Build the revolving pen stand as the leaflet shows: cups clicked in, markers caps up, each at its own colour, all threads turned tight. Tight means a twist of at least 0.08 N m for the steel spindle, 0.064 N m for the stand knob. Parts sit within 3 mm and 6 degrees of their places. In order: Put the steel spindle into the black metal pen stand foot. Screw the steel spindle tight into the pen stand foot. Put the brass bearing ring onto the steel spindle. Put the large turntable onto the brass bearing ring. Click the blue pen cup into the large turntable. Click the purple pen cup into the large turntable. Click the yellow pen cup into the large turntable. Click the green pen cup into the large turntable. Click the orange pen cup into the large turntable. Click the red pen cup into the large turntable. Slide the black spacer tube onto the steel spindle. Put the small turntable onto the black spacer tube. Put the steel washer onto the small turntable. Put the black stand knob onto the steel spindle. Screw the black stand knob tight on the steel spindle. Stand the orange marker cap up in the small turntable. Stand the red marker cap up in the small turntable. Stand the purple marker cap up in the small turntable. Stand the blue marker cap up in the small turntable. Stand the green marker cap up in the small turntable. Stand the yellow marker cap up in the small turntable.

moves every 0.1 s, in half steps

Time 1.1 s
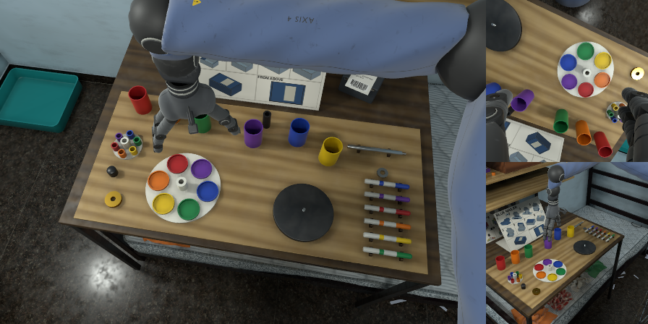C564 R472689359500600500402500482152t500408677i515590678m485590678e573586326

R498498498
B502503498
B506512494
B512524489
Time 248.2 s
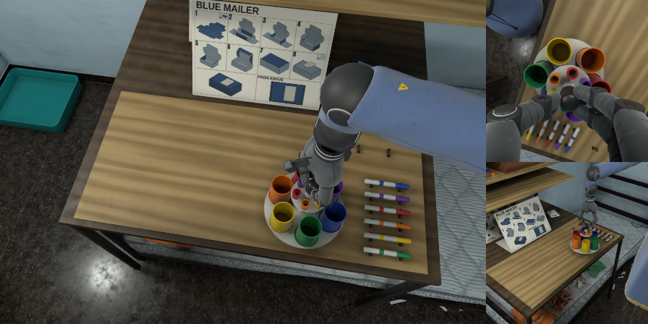C564 R540703333500600500481500598016t500481676i515518678m485520677e625589274

R498498500502538500500t500506498i500496499m500496499
R496498500502576500500t500501500i500499500m500499500e506506496
R496498500500568500500t500499500i500501500m500501500
R496498498500540500500t500498500i500503500m500503500
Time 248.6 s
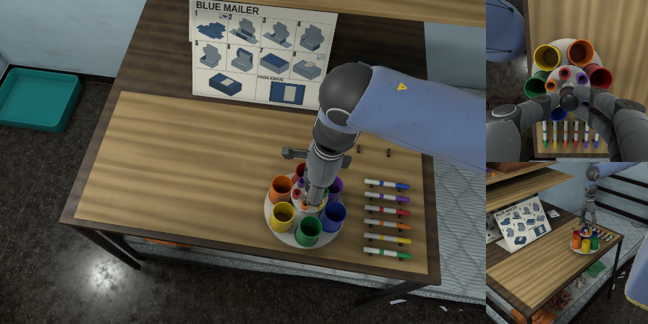C564 R540703334500600500523500597019t500479677i515519678m485521678e625589275

R498498498500526500500t500497500i500504500m500504500e508532497
R498498498500518500500i500504500e514558497
R498498498500510500500t500498500e518570495
R500498498t500498500m500499500e516558493
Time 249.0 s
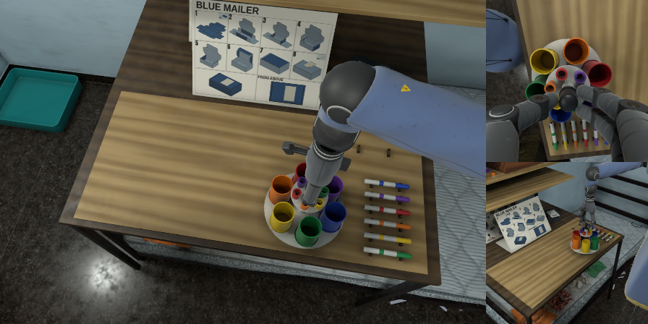C564 R540703334500600500535500594025t500476677i515523678m485524678e627599275

Ri500501500m500499500
Rm500499500
Rm500501500
hold
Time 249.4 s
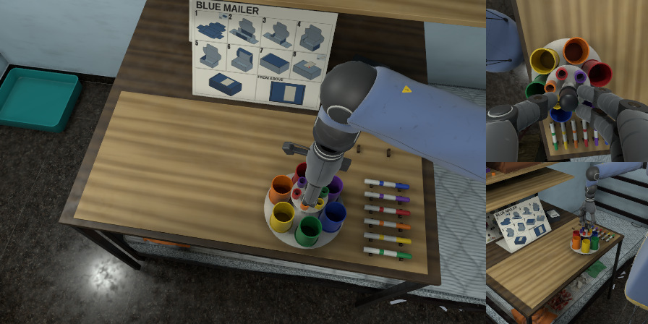C564 R540703334500600500534500594027t500475677i515524678m485524678e627602275

hold
R498496498500472500500t500506499i500495500m500496500e502476494
R498496498500442500500e496446494
R498496498500436500500t500506500m500496500e492432495
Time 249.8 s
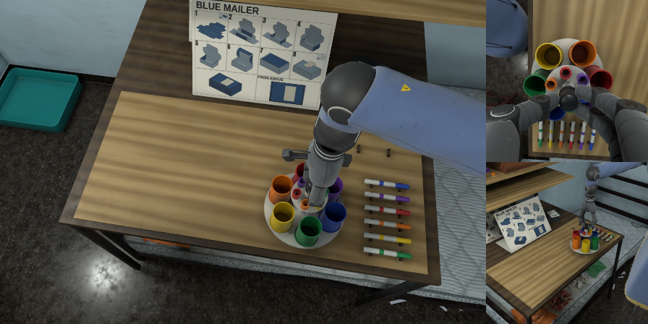C564 R540704334500600500507500600020t500478677i515520678m485521678e626596275

R500496498500440500500t500499500i500495500m500496500e491436493
R502496498502442500500t500499500i500495500m500501500e493462492
R500498498502446500500t500504499i500499500m500499500
R500498498500466500500t500510497i500497498m500496498
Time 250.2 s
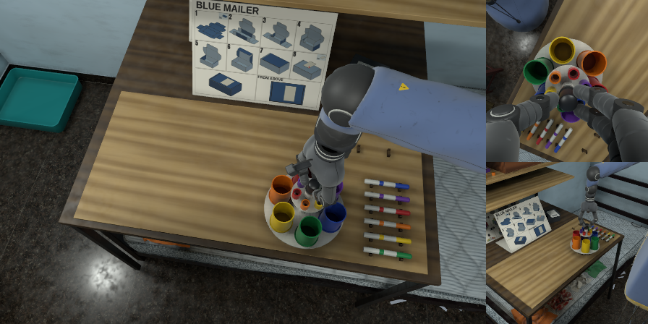C564 R540703334500600501466499594019t500478677i515518678m485521678e624586274

Rt500514495i500494497m500492497
Rt500513495i500492497m500491497
hold
R498496498500506500500t500509497i500494498m500494498
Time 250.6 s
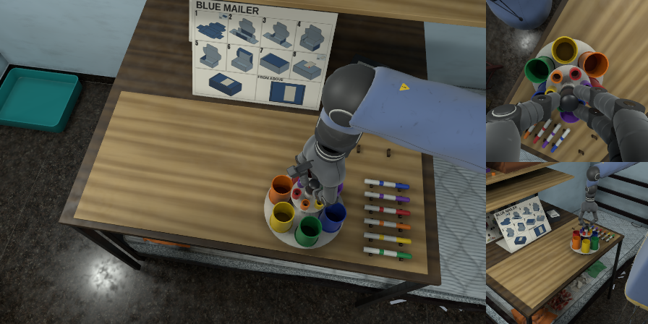C564 R540704334499600500465499594017t500480676i515518678m485520677e625586274

R498496498500538500500t500503499i500498499m500498499
R496496498500574500500t500499500i500501500m500501500e500504500
R496496500500578500500t500498500i500502500m500502500
R496496500500564500500t500497500i500504500m500504500
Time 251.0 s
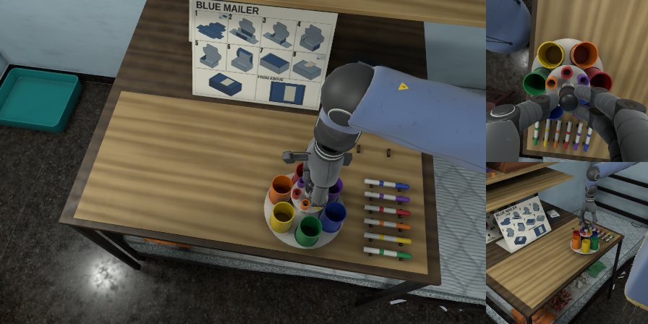C564 R540703334500600500512500599021t500477677i515520678m485521678e624587274

R498498498500512500500t500497500
R498498496500450500500m500501500e502496496
R500498496500416498500i500502500
R500496498502408498500t500499500
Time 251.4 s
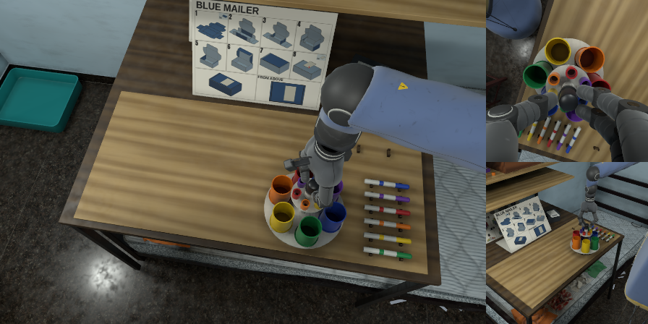C564 R540704334500600500475500597026t500475677i515523678m485523678e624586274

R502496498500408500500m500501500e505500492
R502496498500408500500
R502498500500408500500e502496496
R500498500500408500500
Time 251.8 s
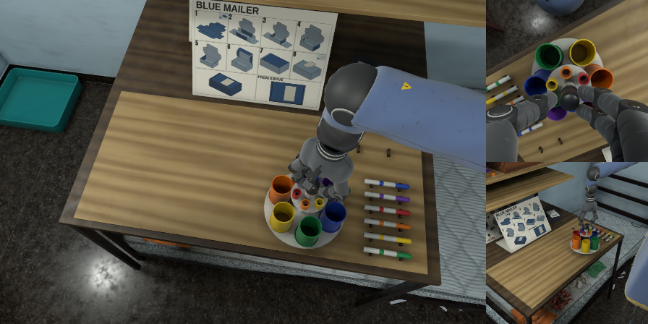C564 R541704334499600500418499557027t500475677i515524678m485524678e624585273

R498496500500408500500
R498498500502408498500e502498498
R498498500502408500500
R498496500500408500500e496490500
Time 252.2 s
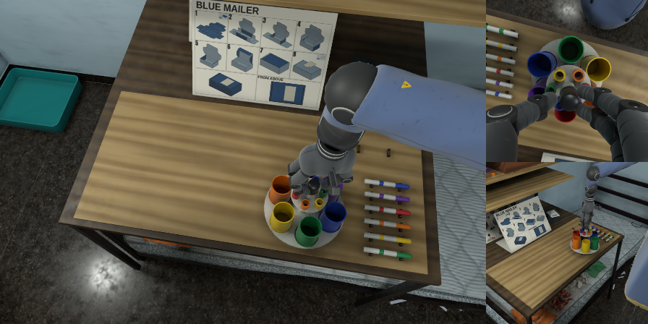C564 R541704334499600500401499490027t500475677i515524678m485524678e624584273

R500496500500408498500
R498496500500408498500
R496498500500410500500e500498500
R496498500500410500500
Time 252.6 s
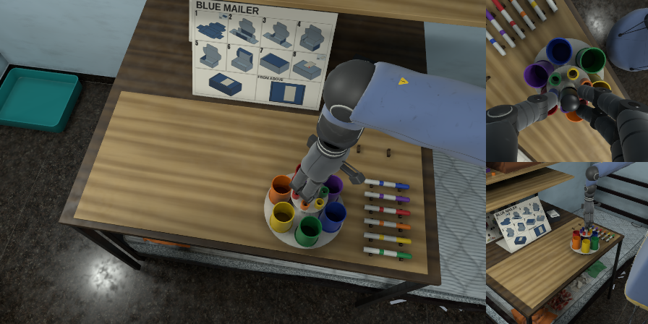C564 R541704335499600499431499428027t500475677i515524678m485524678e623582274

R496496498500408500500e498494500
R496496498502406500500
R494496500502406500500e498494500
R496498498500404500500
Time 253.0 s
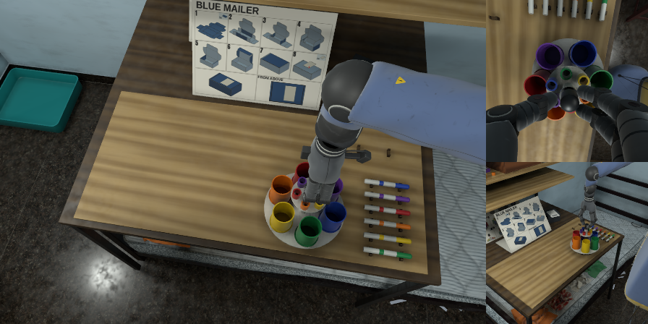C564 R540703335500600499496499400027t500475677i515524678m485524678e622580275

R496496498500404498500e498492502
R496498496500404498500
R494496496500404500500e498494500
R496496496500406500500
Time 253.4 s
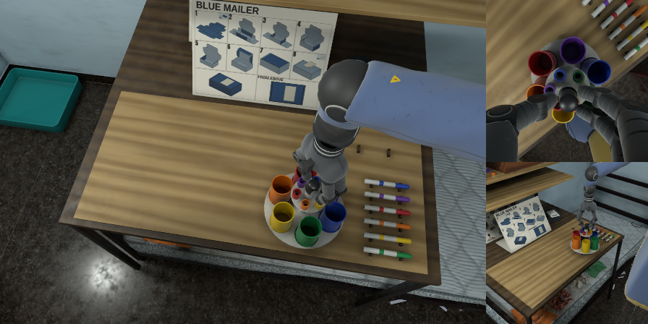C564 R540703335500600499564499423027t500475677i515524678m485524678e620578276

R496496496502404500500e500494496
R496498496500404500500
R496496496500404500500e500494498
R498498496500404500500
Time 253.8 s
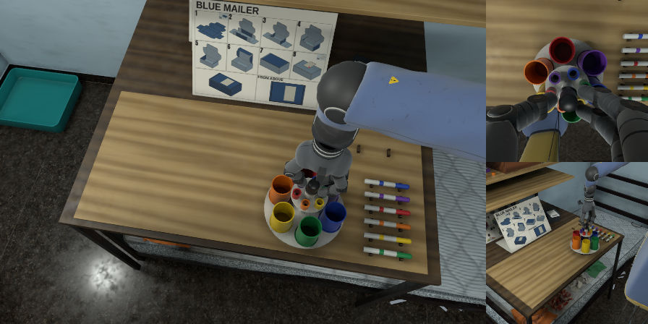C564 R540703335501600500599499487027t500475677i515524678m485524678e620576276

R498498496500406500500e502496496
R498498496500406500500
R498494496502414500500e502494494
R498496496500448500500
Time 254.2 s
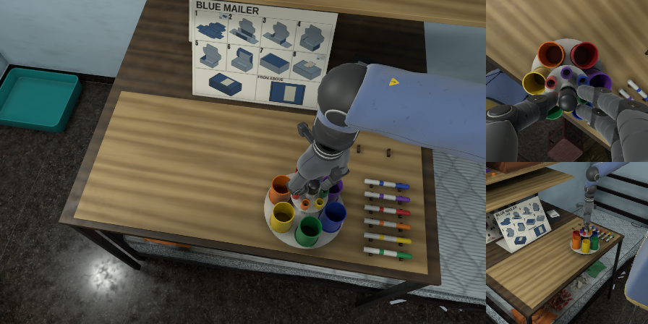C564 R540703334500600500586499550027t500475677i515524678m485524678e619574276

R498498496500484500500
hold
hold
R500496498500472500500t500505499i500496500m500497500e514530495
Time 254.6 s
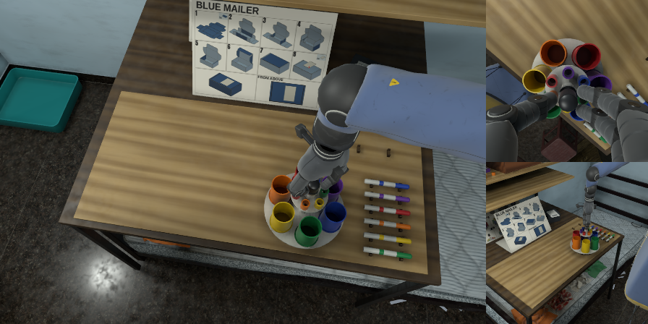C564 R540703334500600500584500555027t500475677i515524678m485524678e619574276

R500496498500452500500i500495500m500496500
R498498498500500500500t500505500
R496496498500562500500t500499500i500495500m500496500
R496498500500590500500t500499500i500495500m500496500
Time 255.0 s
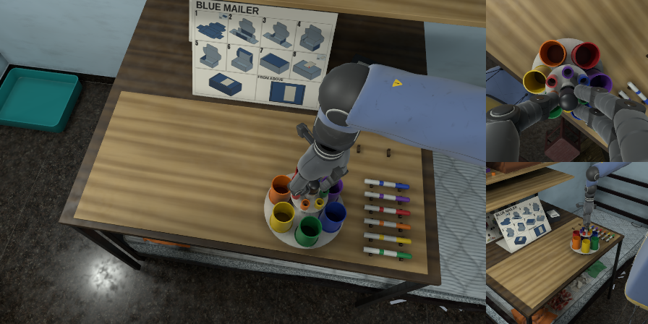C564 R540703334500600500591500542020t500477677i515519678m485520678e621578275

R498498500500594500500i500501500e504514500
R498498500500594500500t500504499i500498499m500499500
R498498498500594500500t500509497i500496498m500496498e502510500
R498498498500594500500t500513496i500491497m500493497
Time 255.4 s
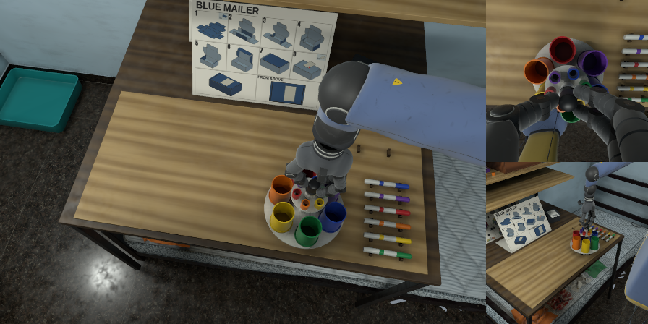C564 R540704335500600500596500471018t500478676i515518678m485519678e621580276

R498496500500592500500m500492497
R498496500500594500500i500491497m500492497e502508500
R498496498500594500500
R498496498500592500500
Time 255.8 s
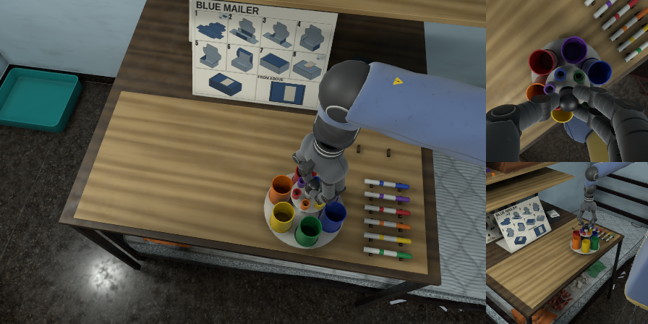C564 R540704335500600499553500415017t500479676i515517678m485519677e622582276

R500496498500592500500e506510496
R498496498500590500500e500498498
R498496498500588500500e500496498
R498496498500588500500
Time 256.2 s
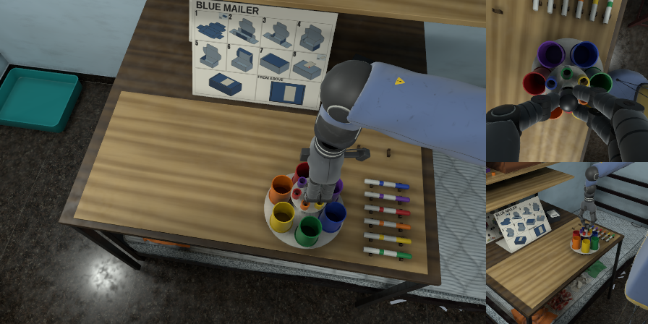C564 R540704335500600499486499401017t500479676i515517678m485519677e622581275

R498496498500590500500e506510496
R498496498500592500500
R498496498500592500500e508512493
R498496498500594500500
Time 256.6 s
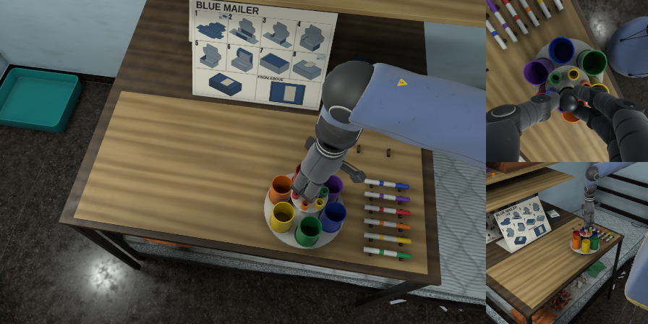C564 R541704335500600499425499434016t500479676i515517678m485519677e623583275

R498496498500594500500e510514493
R498496498500594500500
R498496498500594500500e506510496
R498496498500592500500
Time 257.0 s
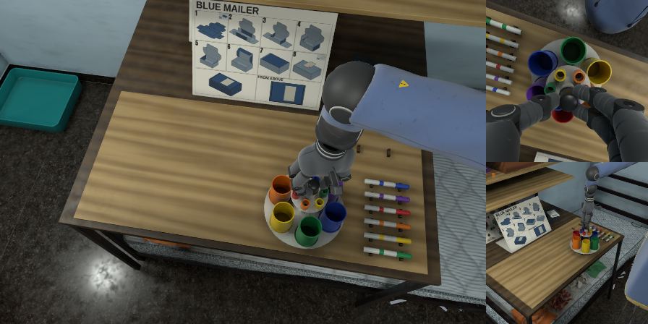C564 R541704334500600499400500500017t500479676i515517678m485519677e624585274

R498496498502592500500e506508494
R498496498502594500500
R498496498500594500500e506510496
R498496498500594502500
